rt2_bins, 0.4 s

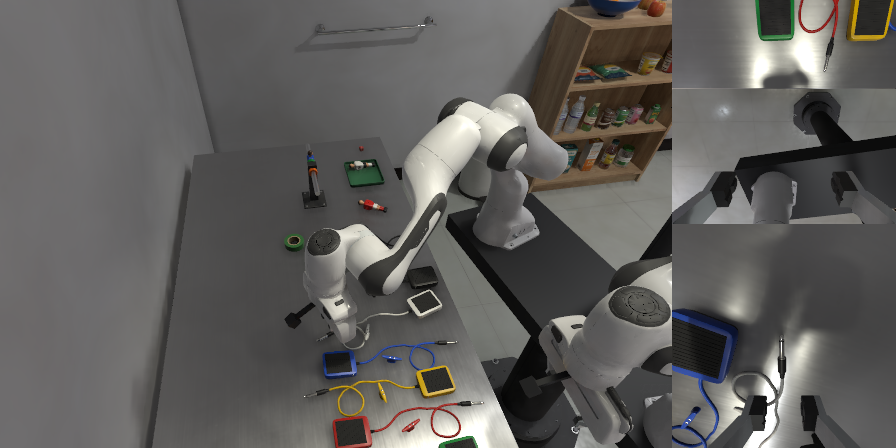R 739 -132 70, -1 0 -100, 19 -98 0, 28. L 403 259 201, 0 -1 -100, -18 -98 0, 80. Camera 913 454 974, -23 -69 -69, -94 33 -1

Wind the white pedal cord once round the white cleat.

0 129 130 128 127 127 129 165 128 130 128 128 128 128 1
